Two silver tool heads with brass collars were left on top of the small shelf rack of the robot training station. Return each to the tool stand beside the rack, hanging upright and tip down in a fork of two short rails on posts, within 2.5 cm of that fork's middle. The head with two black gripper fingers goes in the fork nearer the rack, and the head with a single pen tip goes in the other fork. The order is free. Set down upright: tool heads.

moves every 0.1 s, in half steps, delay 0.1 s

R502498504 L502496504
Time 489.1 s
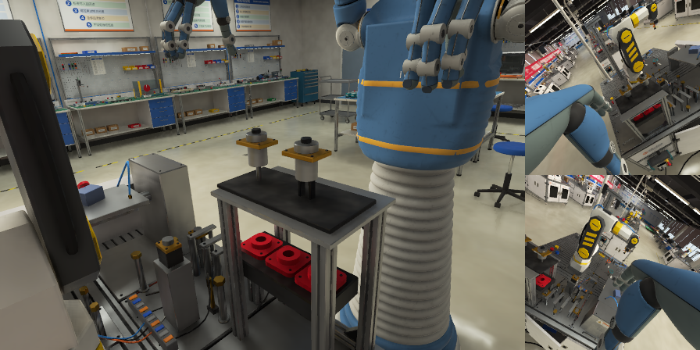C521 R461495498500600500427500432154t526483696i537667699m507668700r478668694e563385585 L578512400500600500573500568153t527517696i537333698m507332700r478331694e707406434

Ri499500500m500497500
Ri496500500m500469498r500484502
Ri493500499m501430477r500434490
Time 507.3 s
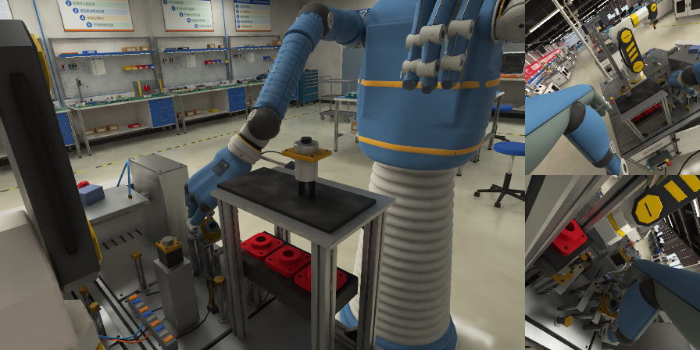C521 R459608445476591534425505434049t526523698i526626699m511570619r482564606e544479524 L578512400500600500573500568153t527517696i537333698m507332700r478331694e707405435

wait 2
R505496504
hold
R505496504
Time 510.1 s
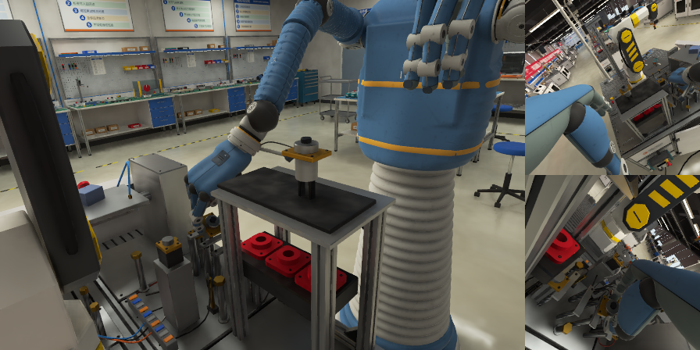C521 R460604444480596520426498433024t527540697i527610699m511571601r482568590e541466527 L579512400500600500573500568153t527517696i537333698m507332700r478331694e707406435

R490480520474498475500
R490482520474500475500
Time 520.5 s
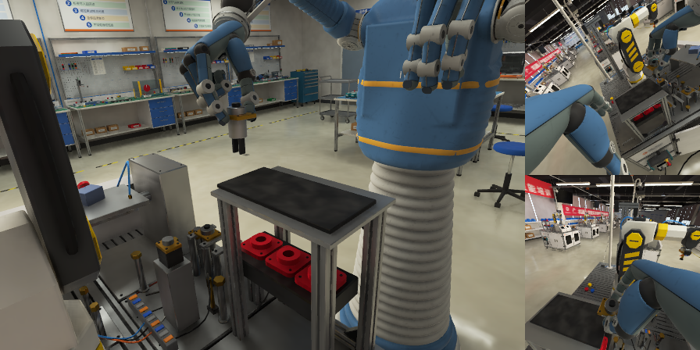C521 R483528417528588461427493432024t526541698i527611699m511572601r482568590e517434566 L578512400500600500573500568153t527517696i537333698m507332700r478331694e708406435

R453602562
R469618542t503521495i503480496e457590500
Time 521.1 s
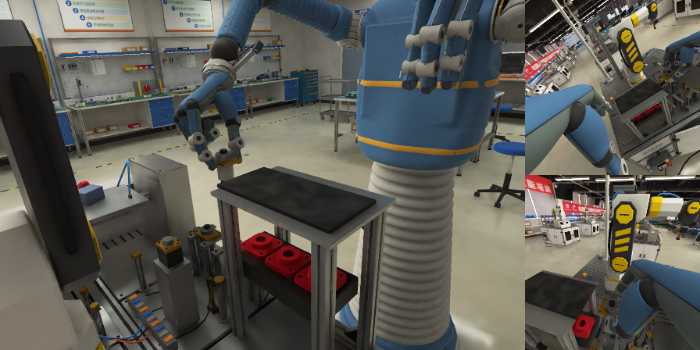C521 R475560428529588462427495431024t526541698i527611700m511572601r481569590e507450570 L578512399500600500573500568153t527517696i537333698m507332700r478331694e708405435

R504630505t502518496i502482496
R504628505t502518496
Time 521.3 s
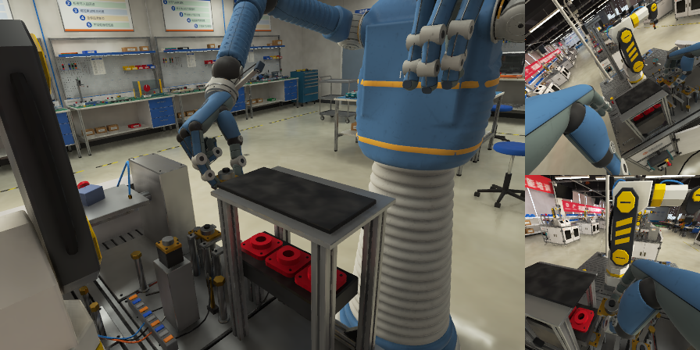C521 R475572428529588462427495431024t527541698i528611700m511572601r481569590e507457567 L578512400500600500573500568153t527517696i537333698m507332700r478331694e708405435

R504614505i502483496
R504590505
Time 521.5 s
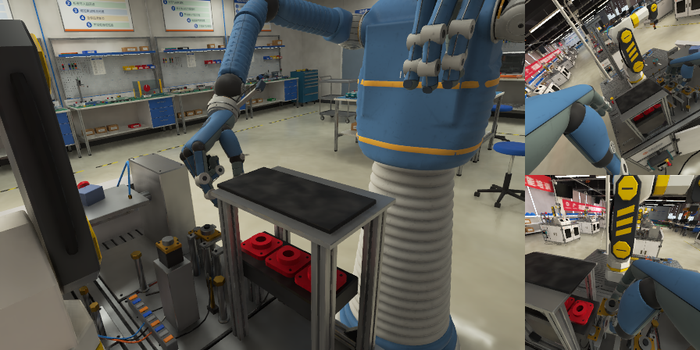C521 R475580428530588462428495431024t527541698i527611700m511572601r481569590e507460565 L579512400500600500573500568153t527517696i537333698m507332700r478331694e708405435

R503552502
hold
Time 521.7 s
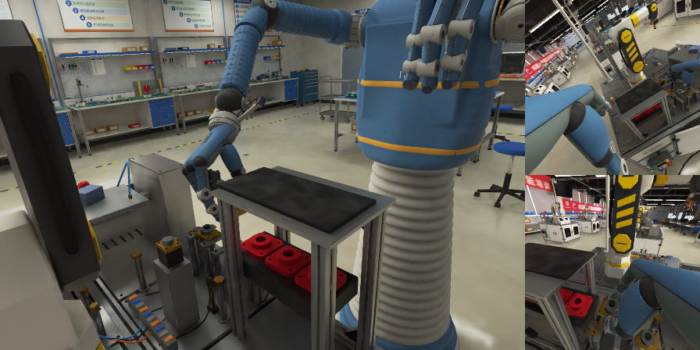C521 R475590428530588462427495431024t527541698i527611700m511572601r481569590e507468562 L578512399500600500573500568153t527517696i537333698m507332700r478331694e708405435

hold
hold
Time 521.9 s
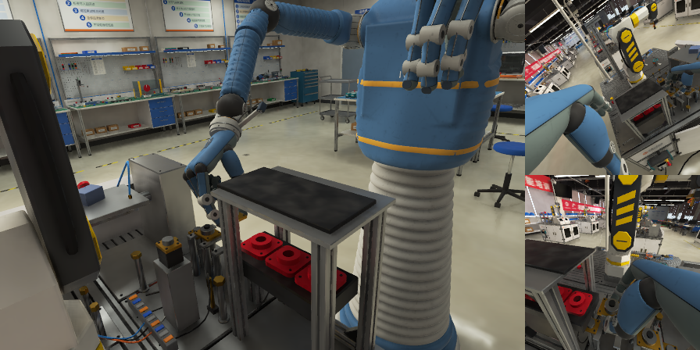C521 R475591428529588462427494432024t527541698i527611700m511572601r481569590e507468561 L578512400500600500573500568153t527517696i537333698m507332700r478331694e708405435

hold
R509516504
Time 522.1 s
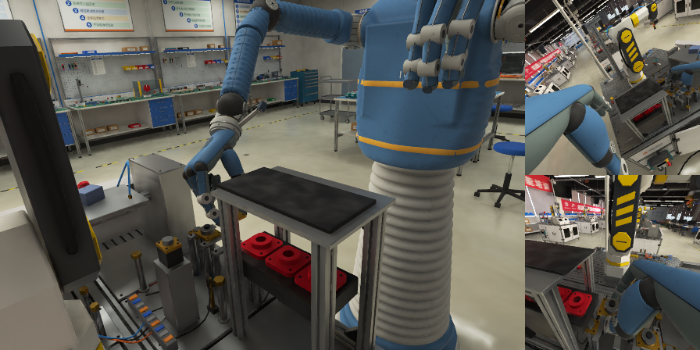C521 R475590428529588462427494432024t527541698i527611700m511572601r481569590e508468560 L579512400500600500573500568153t527517696i537333698m507332700r478331694e708405435

R510538503
R513556502
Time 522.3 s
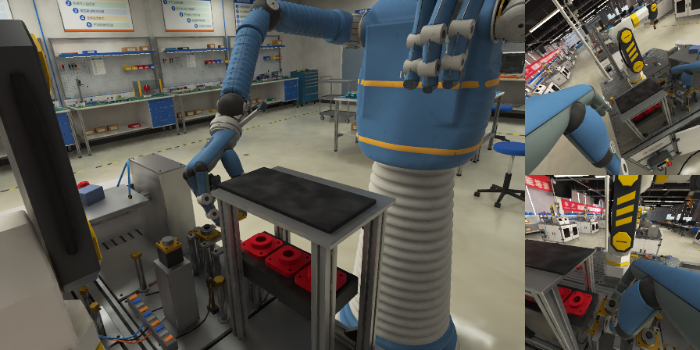C521 R475593428529588462427494432024t527541698i527611700m511572601r481569590e508470560 L579512400500600500573500568153t527517696i537333698m507332700r478331694e708405435

R510556503
R506544505
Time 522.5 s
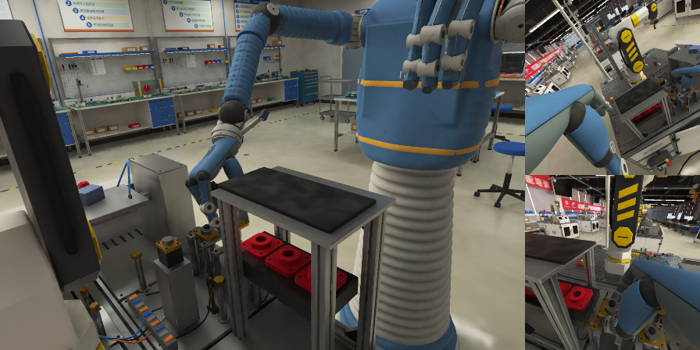C521 R476597428529588462427495432024t527541698i527611700m511572601r481569590e508472559 L578512400500600500573500568153t527517696i537333698m507332700r478331694e708405435

R505534506
R505526506
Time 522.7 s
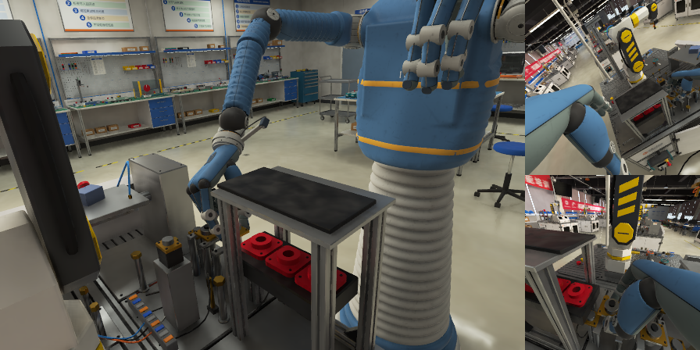C521 R476603428529588462427495432024t527541698i527611700m511572601r481569590e508477558 L578512399500600500573500568153t527517696i537333698m507332700r478331694e708405435

R506522505
R506524505
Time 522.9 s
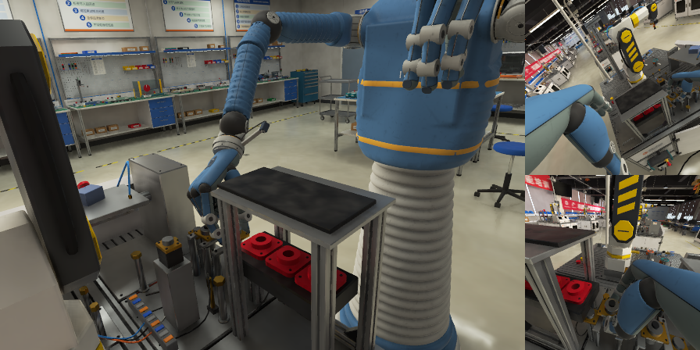C521 R476604428529588462427494432024t527541698i527611700m511572601r481569590e508478558 L578512400500600500573500568153t527517696i537333698m507332700r478331694e708405435

R508524503
R505526504
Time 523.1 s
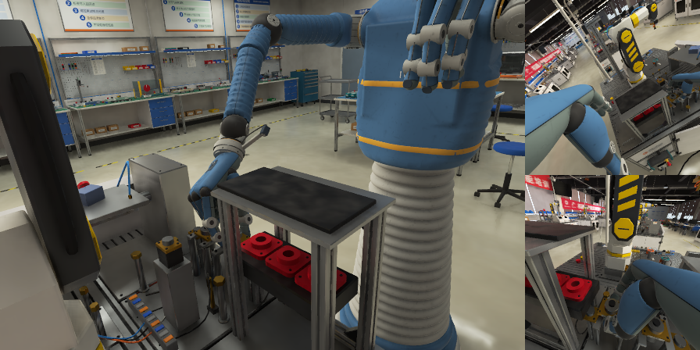C521 R476607428529588462427494432024t527541698i527611700m511572601r481569590e508481558 L578512400500600500573500568153t527517696i537333698m507332700r478331694e708405435

R506524505
R505524506
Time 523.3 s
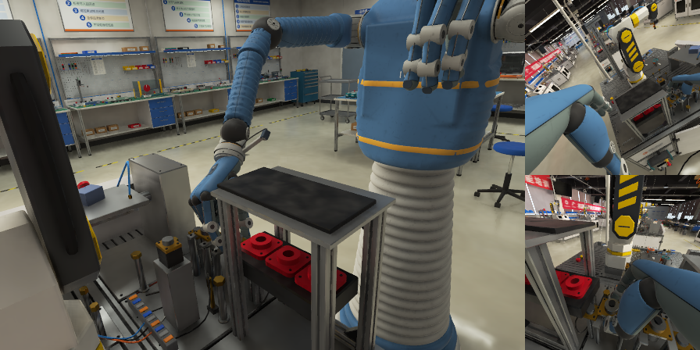C521 R476610428529588462427495432024t527541698i527611700m511572601r481569590e508483557 L578512399500600500573500568153t527517696i537333698m507332700r478331694e708405435

R506522505
R506514505
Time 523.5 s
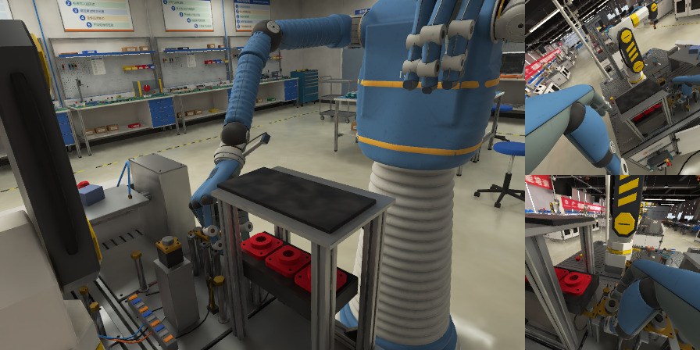C521 R476612428529588462427495432024t527541698i527611700m511572601r481569590e508486557 L578512400500600500573500568153t527517696i537333698m507332700r478331694e708405435

hold
hold
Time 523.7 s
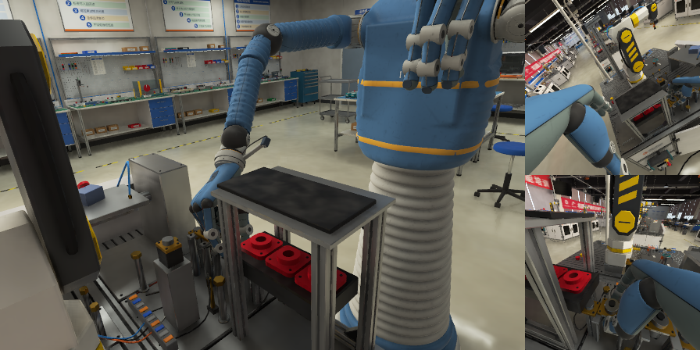C521 R476614428529588462427495432024t527541698i527611700m511572601r481569590e508488557 L578512400500600500573500568153t527517696i537333698m507332700r478331694e708405435

hold
hold
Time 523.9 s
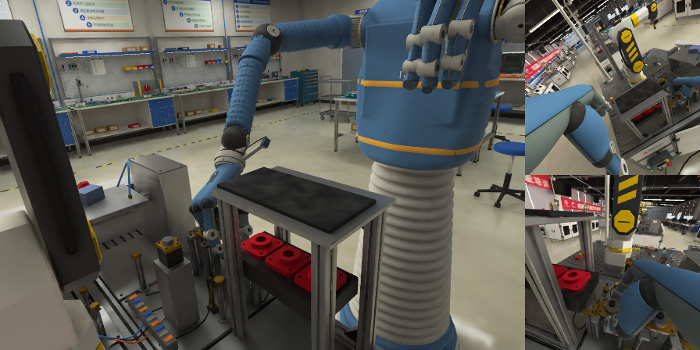C521 R475614428529588462427494432024t527541698i527611700m511572601r481569590e508488557 L578512400500600500573500568153t527517696i537333698m507332700r478331694e708405435

hold
hold
R509496504t501509498i501491498
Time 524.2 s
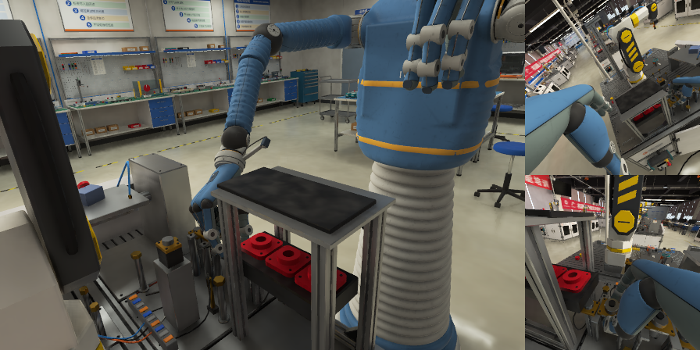C521 R475614428529588462427494432024t527541698i527611700m511572601r481569590e508488557 L578512400500600500573500568153t527517696i537333698m507332700r478331694e708405435

R510498503t500499500i500499500
Rt500498500i500501500
Rt500497500i500502500
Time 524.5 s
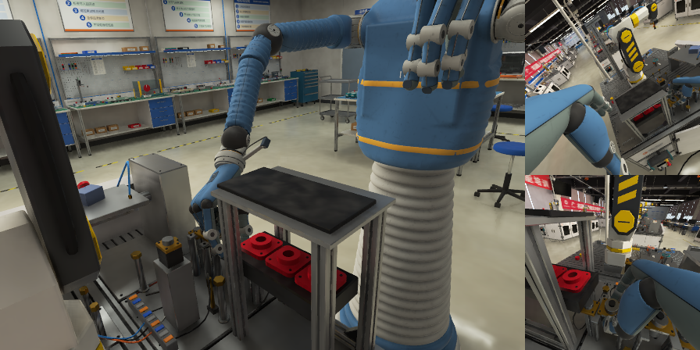C521 R475614428529588462427494432026t526539698i527612700m511572601r481569590e508489557 L578512400500600500573500568153t527517696i537333698m507332700r478331694e708405435

R509496504500498500500t500497500i499504500
Rt500491500i499508500m500499505r500498504
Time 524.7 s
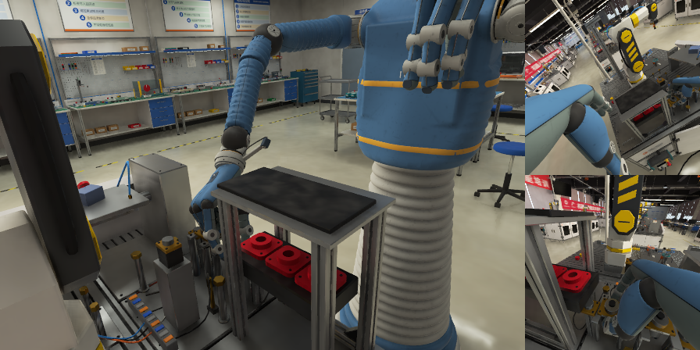C521 R475615428529588462427494432029t526538698i527613700m511572601r481569590e508489557 L578512400500600500573500568153t527517696i537333698m507332700r478331694e708405435

Rt500489500i499511500m500498511r500498508
R506492505i500507500m500497512r500499510
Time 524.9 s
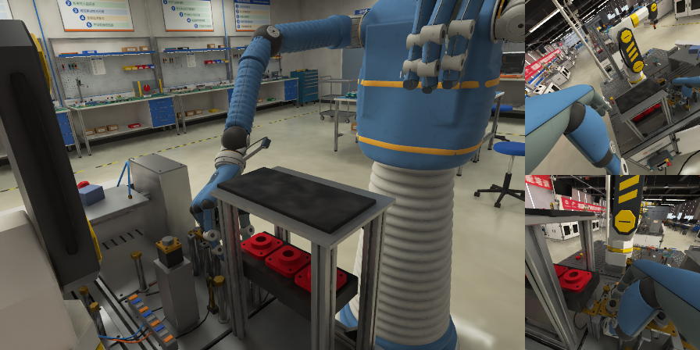C521 R475615428529588462427495431035t526533698i526618700m511571604r481568592e508490558 L578512400500600500573500568153t527517696i537333698m507332700r478331694e708405435

R509480504m500500510r501499509
R509462504m500501507r501498508
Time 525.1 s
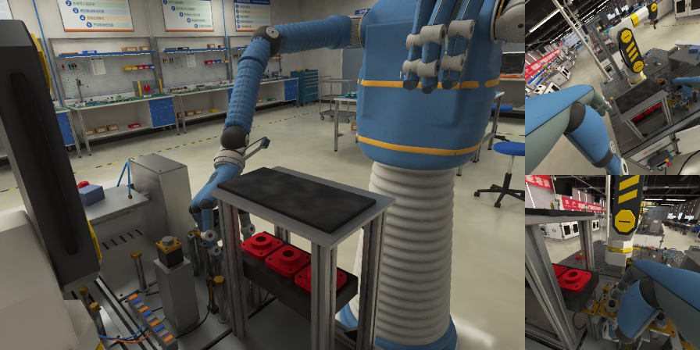C521 R475615428529588462427495431043t526527698i526623700m511569613r481567599e508490558 L578512400500600500573500568153t527517696i537333698m507332700r478331694e708405435

R509432504m500501505r501498506
R512410507
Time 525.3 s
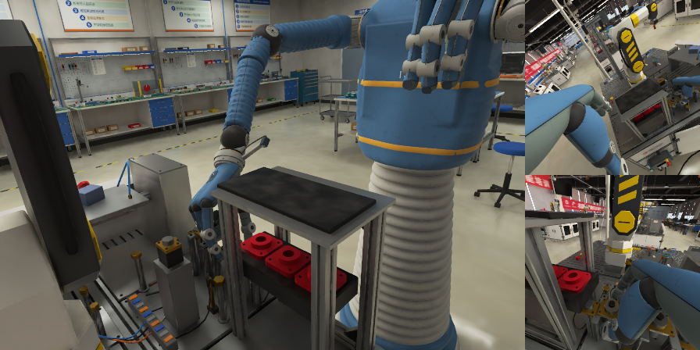C521 R475612428529588462427494432044t526527698i526623700m511570617r482565604e508485558 L578512400500600500573500568153t527517696i537333698m507332700r478331694e708405435

R518392516m500500502
R524384531r500500501
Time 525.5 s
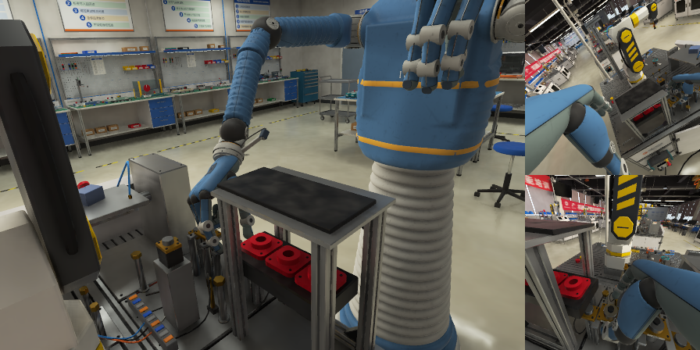C521 R475606428528588461427494432044t526527698i527623700m511570619r482565606e508481558 L578512400500600500573500568153t527517696i537333698m507332700r478331694e708405435

R534386548
R544394565e515382524
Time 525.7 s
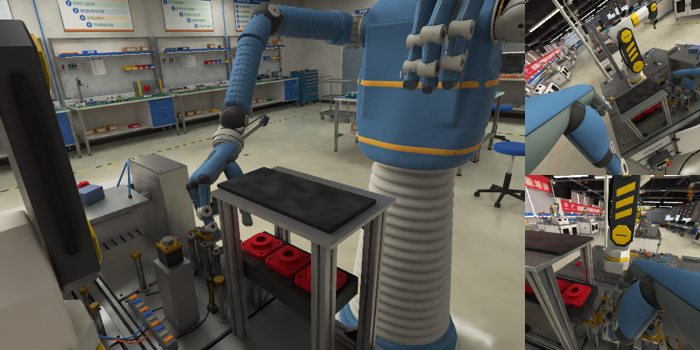C521 R475594431527588460426493433044t526527698i527623700m511570619r482565606e510462558 L578512399500600500573500568153t527517696i537333698m507332700r478331694e708405435

R552404577e517388530
R555410584e513398542
